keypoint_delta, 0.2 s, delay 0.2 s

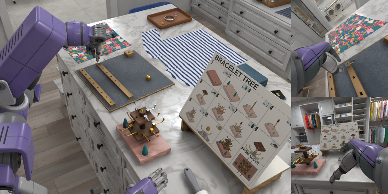R -6 863 612, 8 64 77, 88 -41 25, 96, tips 15 -12 123, 21 106 124, 4 106 125, -13 107 122. L -268 932 1436, 0 100 0, 56 0 -83, 10, tips 15 -29 124, 15 -65 125, 7 -43 74, -10 -40 66. Base. Camera 1904, 0 64 77, 100 0 0

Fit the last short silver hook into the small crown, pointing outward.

R500500500t500500500i500500500m500500500r500500500 L507512501497501505502501497t500500500i500500500m500500500r500500499 B500500500
